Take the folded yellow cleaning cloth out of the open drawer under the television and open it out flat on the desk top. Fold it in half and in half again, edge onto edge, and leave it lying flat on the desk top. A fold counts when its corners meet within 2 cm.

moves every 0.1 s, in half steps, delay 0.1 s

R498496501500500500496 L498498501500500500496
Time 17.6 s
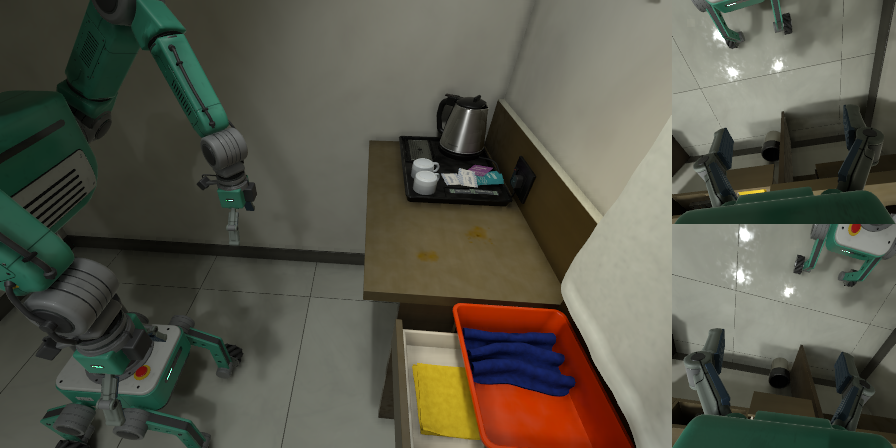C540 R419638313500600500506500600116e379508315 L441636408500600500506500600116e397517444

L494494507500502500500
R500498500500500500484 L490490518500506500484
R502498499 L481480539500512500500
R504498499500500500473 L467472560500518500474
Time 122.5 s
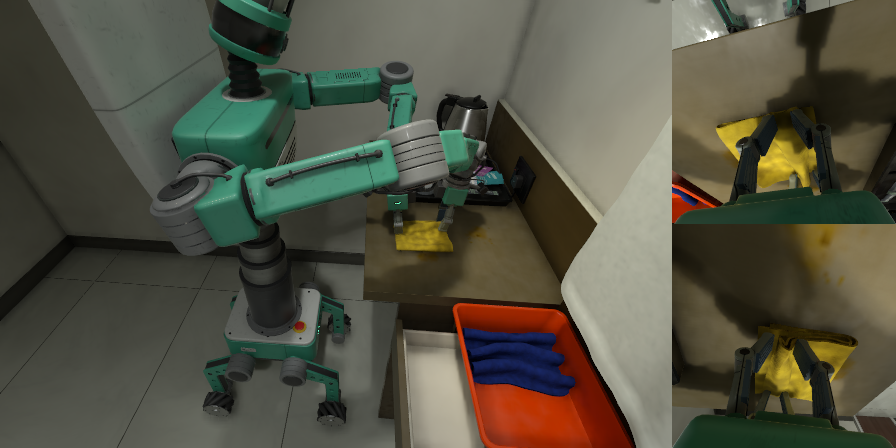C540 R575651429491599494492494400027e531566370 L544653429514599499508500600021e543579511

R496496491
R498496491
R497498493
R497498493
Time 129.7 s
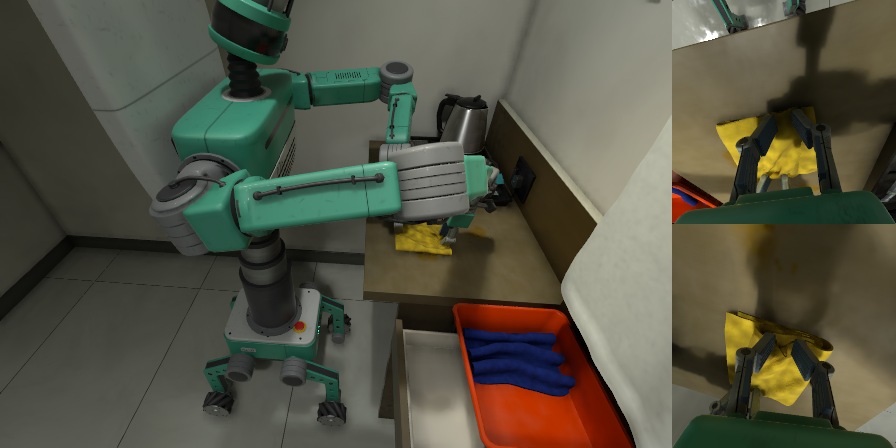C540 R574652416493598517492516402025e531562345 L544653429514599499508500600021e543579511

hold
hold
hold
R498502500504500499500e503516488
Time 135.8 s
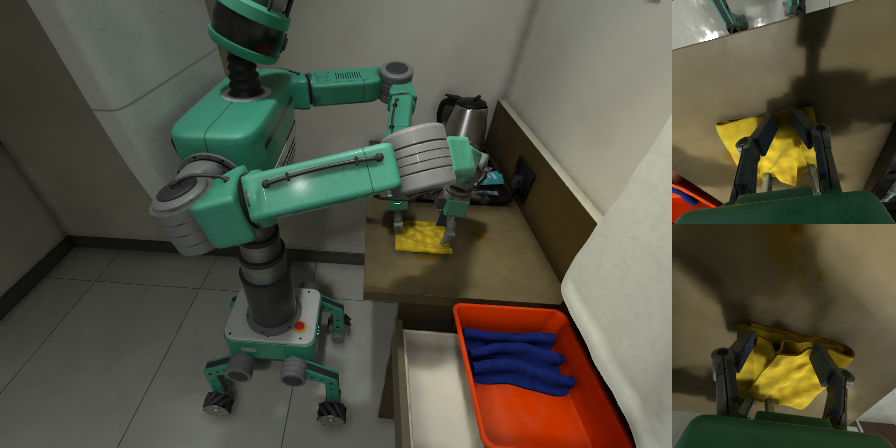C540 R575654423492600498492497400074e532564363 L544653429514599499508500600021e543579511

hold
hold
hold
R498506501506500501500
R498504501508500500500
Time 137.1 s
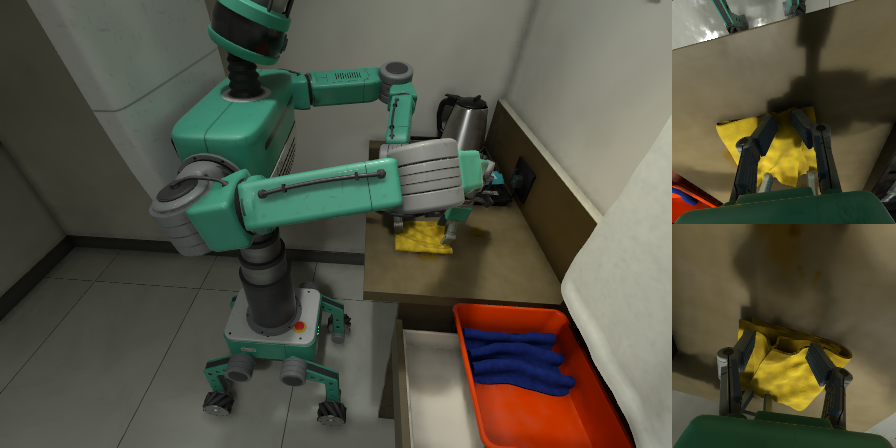C540 R575653421492599515492514401066e532564351 L544653429514599499508500600021e543579511

R496502491506500499500
R497504495498500501500
R496506499491498502500
R496506499487498503500
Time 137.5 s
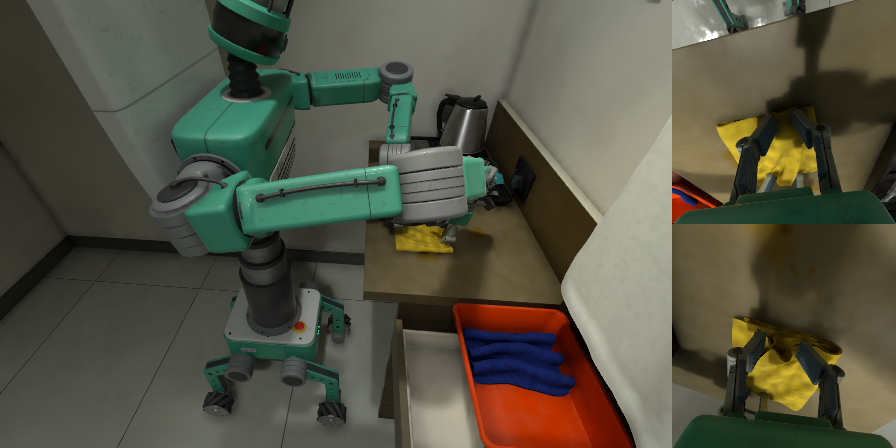C540 R575653419493598518492518402045e532564348 L544653429514599499508500600021e543579511

R498506500481500502500
R498506501479500501497
R498506501481500502500
R498506501484500500500
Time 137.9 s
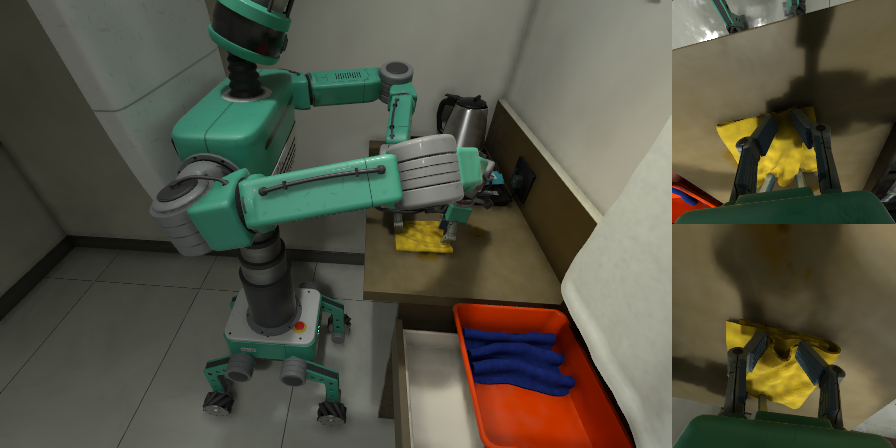C540 R575654420491599506492506400044e532564355 L544653429514599499508500600021e543579511

hold
R496508499496500501510
R496508499498500501504
R496508499498500501509
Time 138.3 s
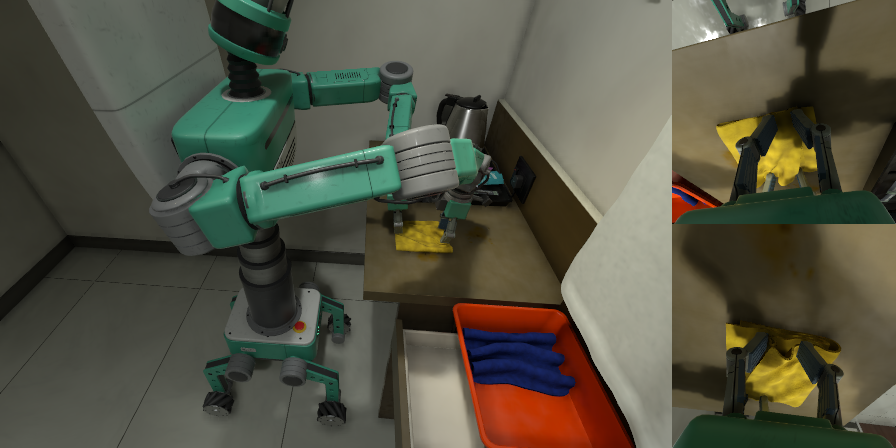C540 R575654420491600499492499400044e532564360 L544653429514599499508500600021e543579511

R498508500
R498508501500500500513
hold
R496506501
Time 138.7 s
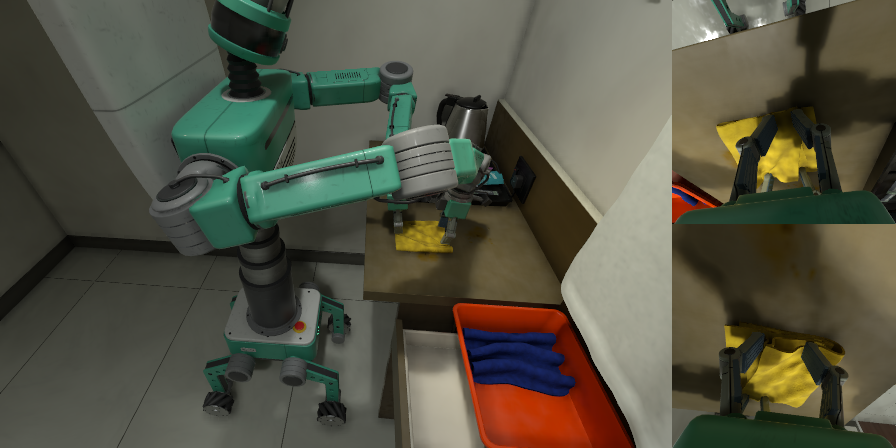C540 R575654421491600499492498400057e532564361 L544653429514599499508500600021e543579511

R497506503
R497506505501500502506
R497508505
R497506503
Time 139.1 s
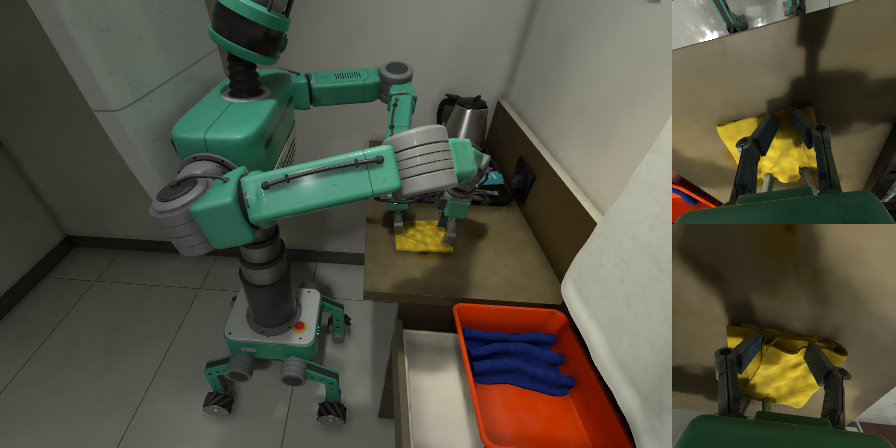C540 R575654422491600499492498400065e532564361 L544653429514599499508500600021e543579511

R497506505
R497508505500500500507
R497508505
R497506503
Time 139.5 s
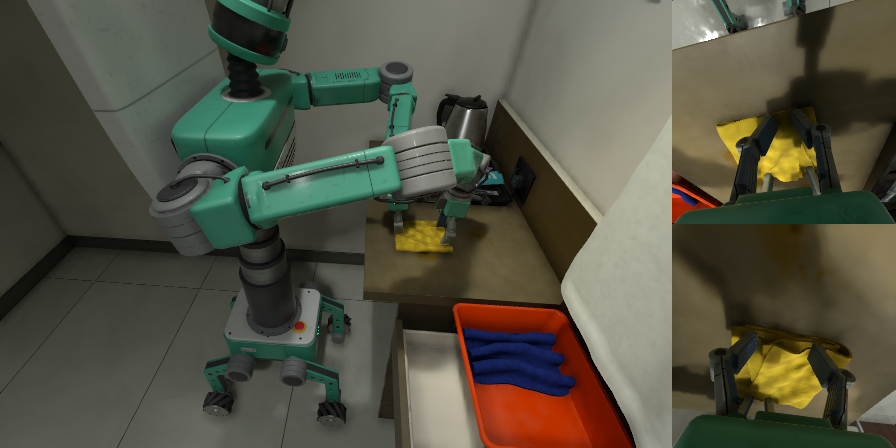C540 R575654423491600499492498400076e532565362 L544653429514599499508500600021e543579511

R497506503
R497506503
R497506503502500500495
hold
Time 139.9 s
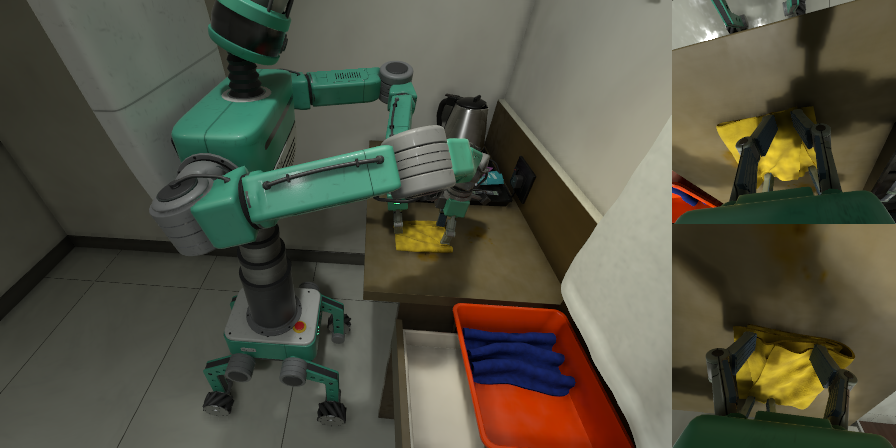C540 R575655423491600499492498400077e532565363 L544653429514599499508500600021e543579511

hold
hold
hold
hold
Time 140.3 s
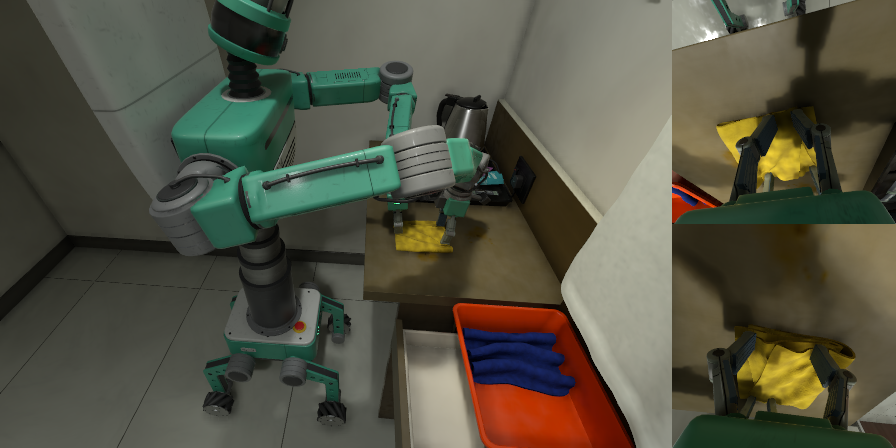C540 R575654423491600499492498400076e532565363 L544653429514599499508500600021e543579511

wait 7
R496504499 L498500500
R496502499 L498496500
R496496501504498499500 L498492500
R496490501504498499496 L498488500
R496486499504500501509 L496486499
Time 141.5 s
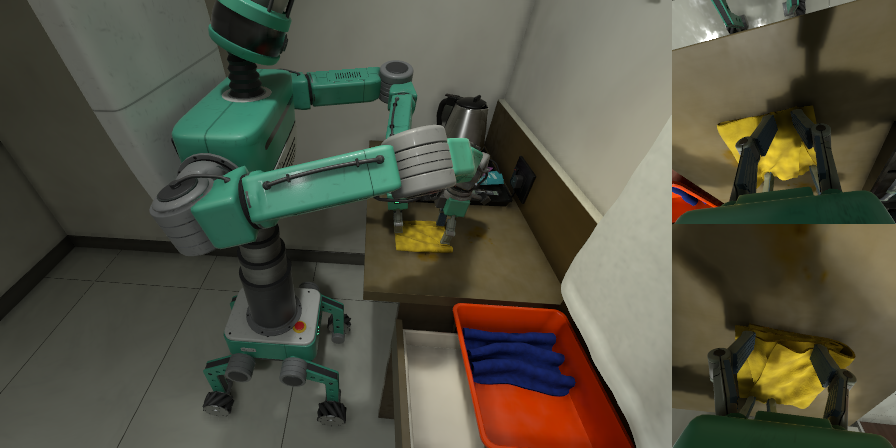C540 R575654423491600500492499400076e532565363 L544653429514599499508500600021e543579511

R497484497502500500490 L497484497500500500504
R496482493502500500490 L497484493
R494480490502500499490 L496482489
R495482488 L497486487
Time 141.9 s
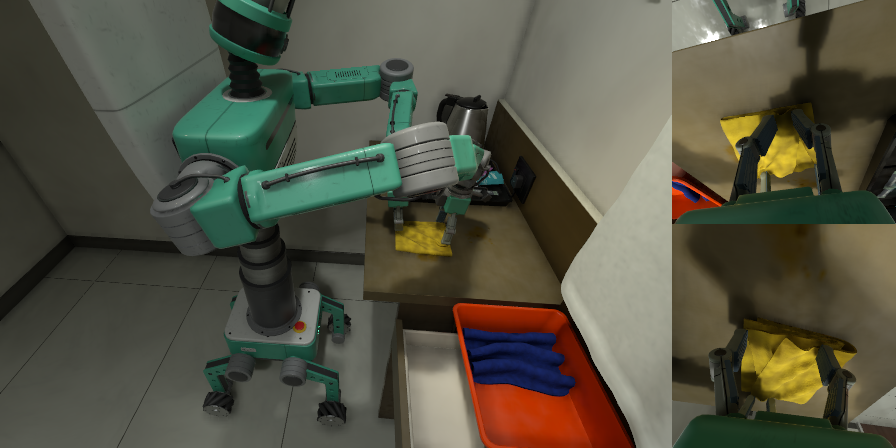C540 R574651423491600501493500400082e531563361 L544650429514599499508500600021e543577511

R495486488500500500460 L497488487
R496492489500500500468 L498494489
R496496491500500500460 L498496489
R496498493500500500460 L498498491
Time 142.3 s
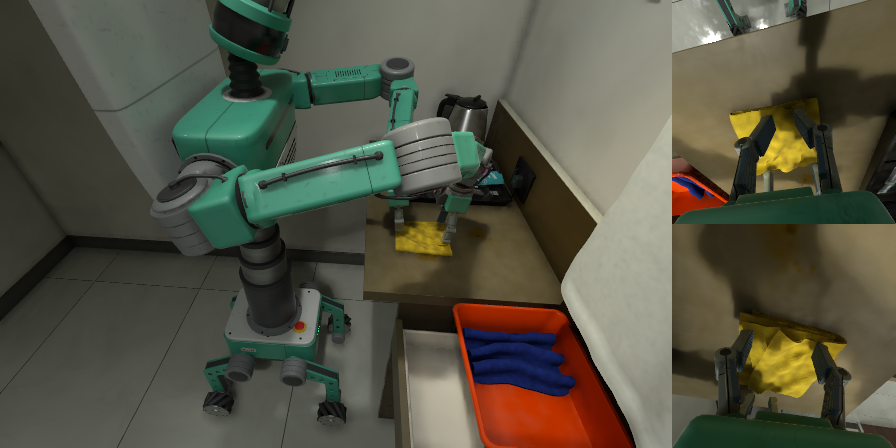C540 R574649421491600502492501400072e531560358 L544648427514599499508500600025e544575509

R494498492500500500460 L497498493
R496498493500500500462 L499498496
hold
hold
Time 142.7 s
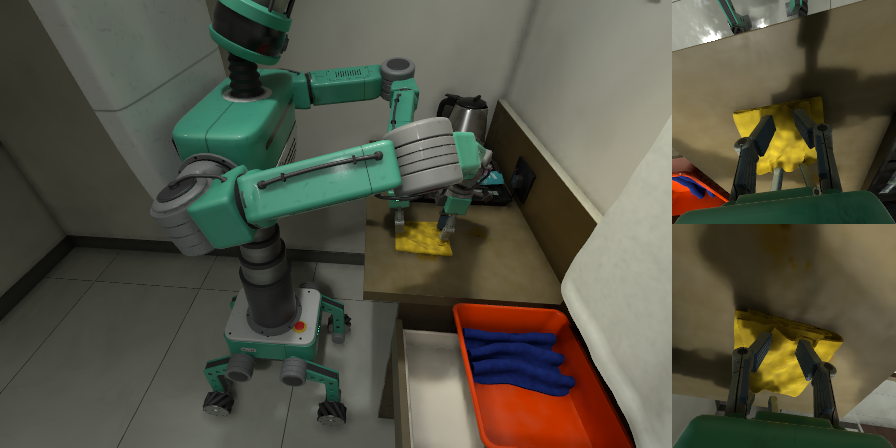C540 R573649420491600502493501400032e531560357 L544648425514599499508500600025e544575507

hold
hold
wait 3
R497496497500500500497 L498498500500500500496
R497496493
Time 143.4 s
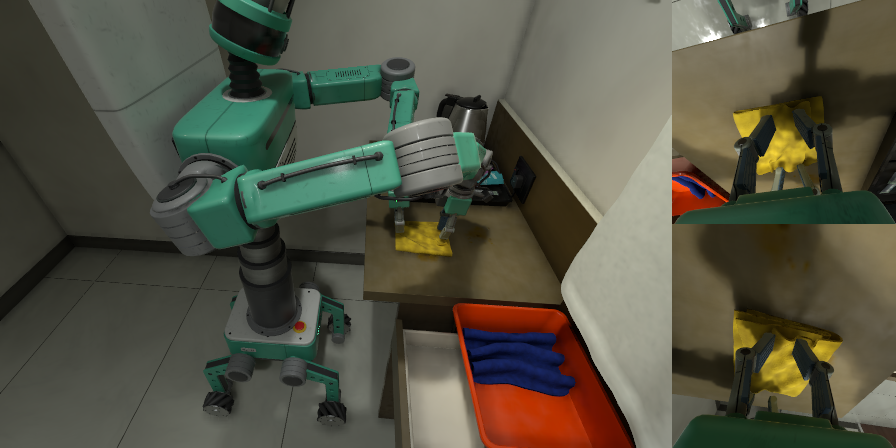C540 R573649420491600502492501400025e531560357 L544648425514599499508500600025e544575507

R496496489498500500500 L500498502
R495498485e502506490 L499500504
R495498486e503508488 L497502503e501512506
R496500491 L498504501
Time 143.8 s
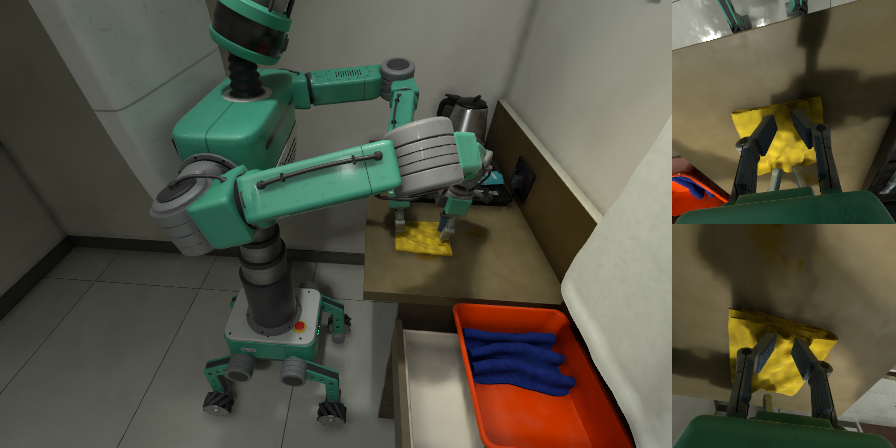C540 R573649418491600501492500400022e531559356 L544649426514599499508500600021e544576508

R497502495500502500500 L498506500
R499504496 L498508500
R499508498 L498510500
R499510498 L498510500
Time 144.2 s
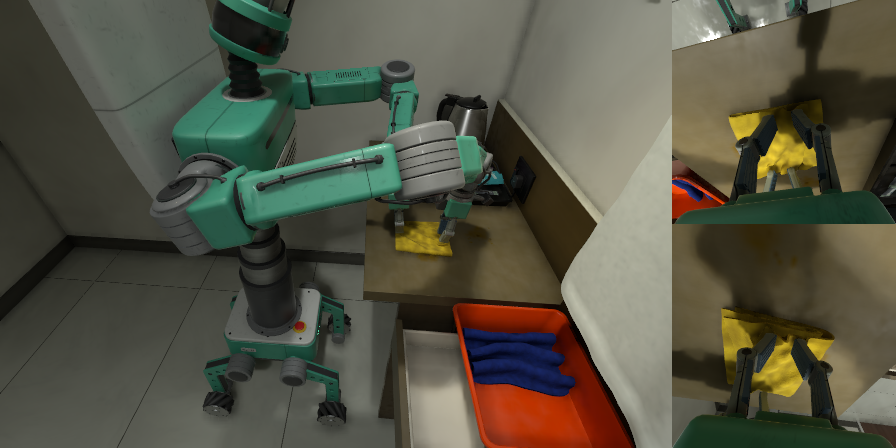C540 R573650416491600501492500400022e531560354 L544651426514599499508500600021e544577508

R496508499 L498508500
R496504499 L498504500
hold
R499500498
